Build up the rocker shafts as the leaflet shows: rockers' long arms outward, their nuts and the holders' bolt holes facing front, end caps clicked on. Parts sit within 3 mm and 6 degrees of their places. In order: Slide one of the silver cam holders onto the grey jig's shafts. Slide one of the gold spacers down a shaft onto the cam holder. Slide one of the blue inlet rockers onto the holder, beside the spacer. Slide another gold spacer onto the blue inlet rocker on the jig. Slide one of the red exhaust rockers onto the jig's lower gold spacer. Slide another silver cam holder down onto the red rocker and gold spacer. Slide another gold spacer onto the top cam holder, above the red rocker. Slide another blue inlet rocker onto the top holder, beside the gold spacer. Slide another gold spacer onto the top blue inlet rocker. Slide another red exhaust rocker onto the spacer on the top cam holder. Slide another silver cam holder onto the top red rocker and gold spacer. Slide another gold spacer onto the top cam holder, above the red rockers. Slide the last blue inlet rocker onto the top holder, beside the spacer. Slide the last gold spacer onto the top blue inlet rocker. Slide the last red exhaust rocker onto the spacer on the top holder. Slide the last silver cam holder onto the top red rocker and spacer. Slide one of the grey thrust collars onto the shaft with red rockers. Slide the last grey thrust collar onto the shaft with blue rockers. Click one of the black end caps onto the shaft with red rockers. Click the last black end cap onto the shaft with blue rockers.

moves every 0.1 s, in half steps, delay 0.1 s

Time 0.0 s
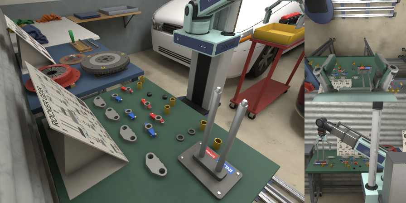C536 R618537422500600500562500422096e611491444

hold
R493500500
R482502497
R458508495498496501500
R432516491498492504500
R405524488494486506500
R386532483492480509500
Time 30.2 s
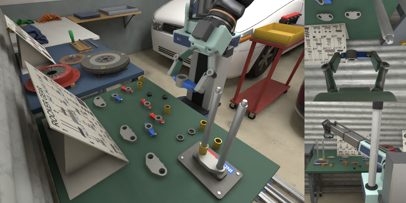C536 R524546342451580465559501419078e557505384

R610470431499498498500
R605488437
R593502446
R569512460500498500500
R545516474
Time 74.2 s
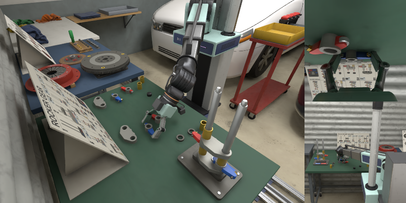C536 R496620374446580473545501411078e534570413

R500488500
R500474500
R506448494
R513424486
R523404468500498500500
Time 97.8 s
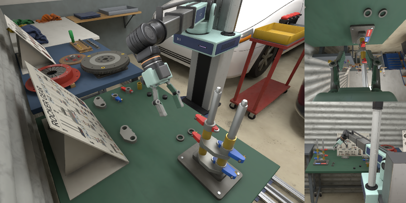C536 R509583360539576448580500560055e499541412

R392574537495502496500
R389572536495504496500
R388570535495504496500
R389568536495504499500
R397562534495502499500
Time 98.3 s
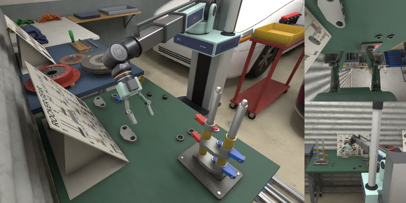C536 R483600368540572443582500558056e477556420

R411558531
R436546521
R463538512499500498500
R484522505
hold
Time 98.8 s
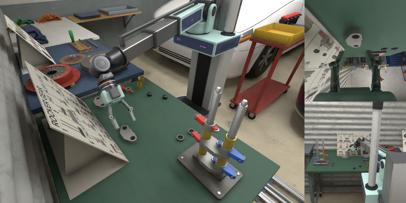C536 R472609372541570442582500558056e465565424

hold
hold
R500508500
R498516501501502502500
R498532501
R498544501
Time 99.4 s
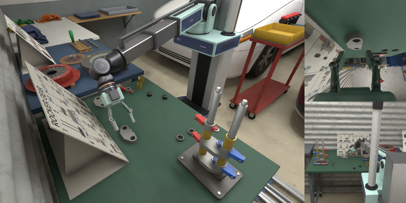C536 R472611372540571442582500557055e465568424

R500542500
R500532500
R500518500
R500510500500500500460
R500504500500500500460
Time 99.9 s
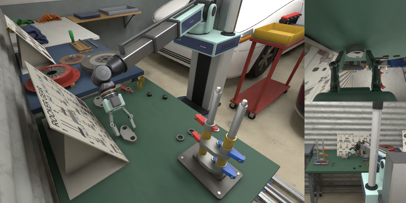C536 R472618372540571442582500557056e465573424

R500500500500500500460
R500498500500500500460
R500498500500500500490
R500498500500500500490
R500498500500500500490
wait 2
R500500500
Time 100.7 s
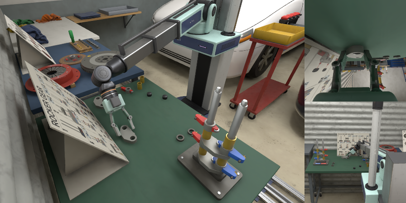C536 R472618372540571442582500557046e465573424

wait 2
R500488500
R502474499
R509448495
R521426488
R540406477
R557396467
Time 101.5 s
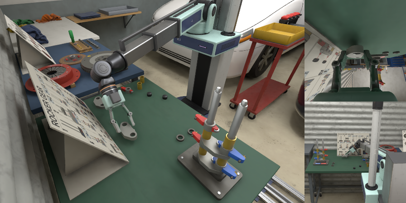C536 R474609371540571442582500557046e468563423

R569396460
R575398454
R577398453
R576396451
R574396452
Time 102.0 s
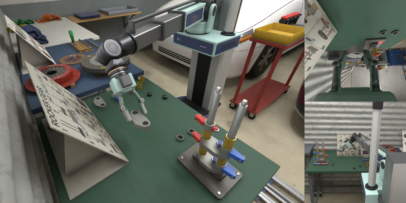C536 R489587362540571442582500557046e482544415

R573396451
R571396452
R571394452
R571396452
R573396451
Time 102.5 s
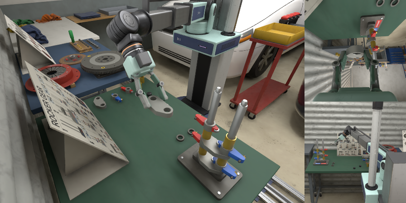C536 R505564351540571442582500557046e495524405

R578400450
R586406453
R595418456500498500500
R604434460500496500500
R604460468
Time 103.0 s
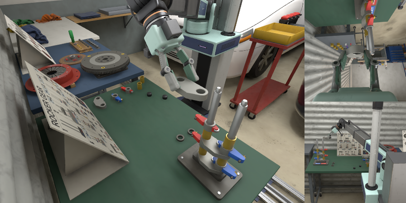C536 R523544341540571443582500557046e511507396

R595484477499496498500
R573504486
R548512491
R523510496
hold
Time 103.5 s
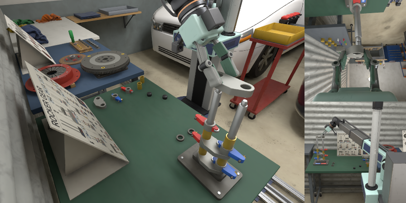C536 R539542337542571443581500559046e523507392

R503502501
hold
R500500500
R500500500
R500510500500498500500
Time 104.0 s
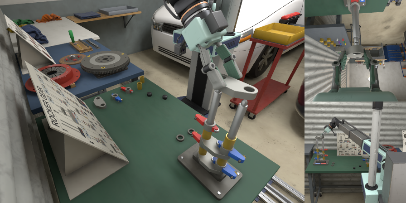C536 R540542337542571443581500559046e523507392

R502522499
R502534499
R500538500
R500540500
R498546501
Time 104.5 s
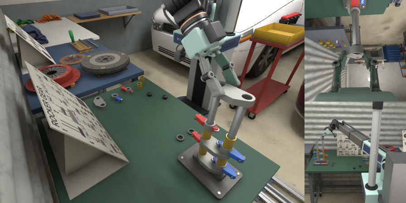C536 R540550337542571444580500560046e523513392

R500562500
R500582500
R500598500
R500598500
R500578500
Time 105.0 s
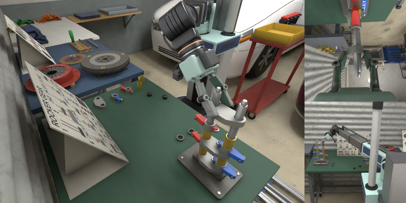C536 R540568337542571444580500560046e523528392

R500554500499500503500
R500528500
R500514500501500502510
hold
hold
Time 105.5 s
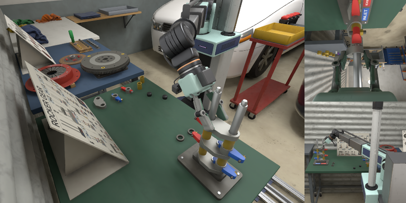C536 R540573337542571444580500560051e524534392

hold
hold
hold
R494496510
R484488521
R470478540
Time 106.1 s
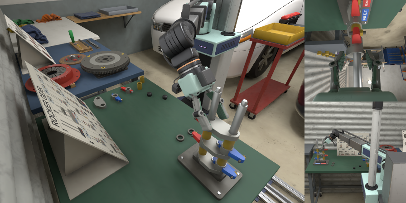C536 R539573338542571444580500560056e523534394

R459470554
R456472563
R454478568501504502500
R452498581504510502500
R446518598507516505500
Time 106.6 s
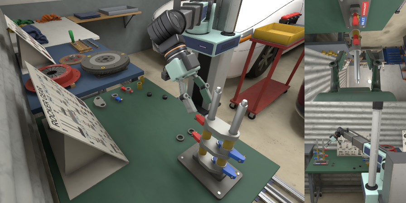C536 R530568351540572443581501558056e516529407

R445534613511522507500
R442542619514524508500
R443544621514526508500
R442546619516526507484
R443546621516526507500
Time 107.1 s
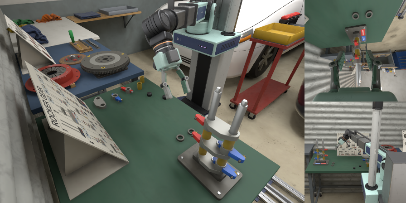C536 R518576376527579444590500543056e514533430

R443546621516526507500
R443548621515526505500
R443548621515526505500
R443546621516526504500
R443544621516526504500
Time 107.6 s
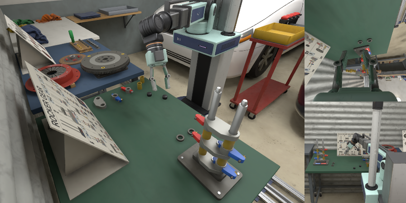C536 R506587402513585449597500525040e511539452

R441544622516526504500
R441544622518526503500
R444544623517528502500
R444542623517528502500
R444542623517528502500
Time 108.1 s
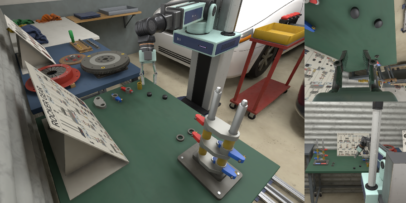C536 R492597431502591459600500503040e507544472

R443542621517526502500
R447542612516524500500
R455540598513520499500
R469536571511514498500
R481530543507510500500
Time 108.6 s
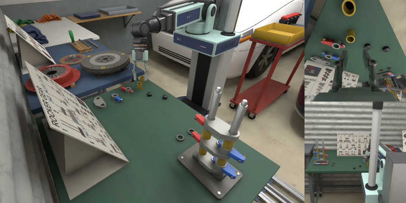C536 R483605451497595468599499489040e503550487

R491518521
hold
hold
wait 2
R499508498
R499518498
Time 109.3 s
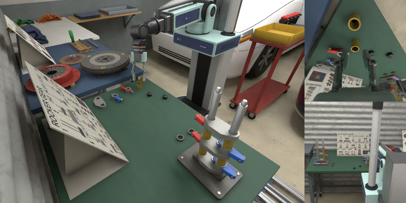C536 R482607454496595470599500486040e502551488

R499534498
R500544500
R500542500
R500534500
R500518500
